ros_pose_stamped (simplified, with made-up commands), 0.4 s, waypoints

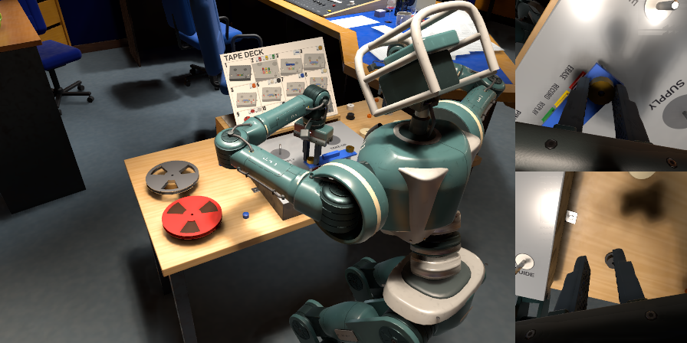R 349 -401 177, 0 0 -100, 26 -97 0, 26. L 355 -24 134, 0 0 -100, 98 20 0, 26. Base. Camera -332 768 838, 62 -52 -59, -65 -76 -2
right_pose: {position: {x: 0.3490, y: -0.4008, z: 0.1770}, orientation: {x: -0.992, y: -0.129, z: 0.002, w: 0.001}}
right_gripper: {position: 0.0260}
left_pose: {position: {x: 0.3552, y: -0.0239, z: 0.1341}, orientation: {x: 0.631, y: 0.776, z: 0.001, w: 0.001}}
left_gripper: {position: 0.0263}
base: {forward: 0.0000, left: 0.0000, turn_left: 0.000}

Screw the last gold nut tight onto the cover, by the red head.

right_pose: {position: {x: 0.3489, y: -0.4008, z: 0.1772}, orientation: {x: -0.992, y: -0.129, z: 0.002, w: 0.001}}
left_pose: {position: {x: 0.3552, y: -0.0240, z: 0.1361}, orientation: {x: 0.632, y: 0.775, z: 0.000, w: 0.001}}
left_gripper: {position: 0.0413}
